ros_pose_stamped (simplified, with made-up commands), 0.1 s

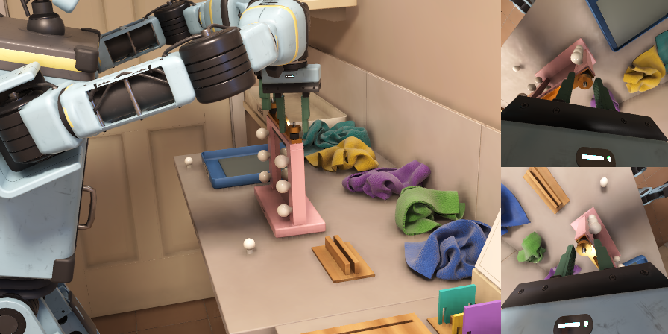R 511 -123 238, 0 -1 -100, -91 41 0, 35. L 520 93 237, 0 0 -100, 77 64 0, 36. Base. Camera 186 -1296 586, 18 92 -33, 97 -21 -6
right_pose: {position: {x: 0.5113, y: -0.1228, z: 0.2377}, orientation: {x: 0.544, y: -0.839, z: 0.003, w: 0.001}}
right_gripper: {position: 0.0355}
left_pose: {position: {x: 0.5201, y: 0.0928, z: 0.2371}, orientation: {x: 0.425, y: 0.905, z: -0.001, w: 0.000}}
left_gripper: {position: 0.0358}
base: {forward: 0.0000, left: 0.0000, turn_left: 0.000}

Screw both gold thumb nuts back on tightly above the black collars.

right_pose: {position: {x: 0.5111, y: -0.1230, z: 0.2381}, orientation: {x: 0.732, y: -0.681, z: 0.003, w: 0.000}}
left_pose: {position: {x: 0.5202, y: 0.0925, z: 0.2373}, orientation: {x: 0.188, y: 0.982, z: -0.001, w: 0.001}}
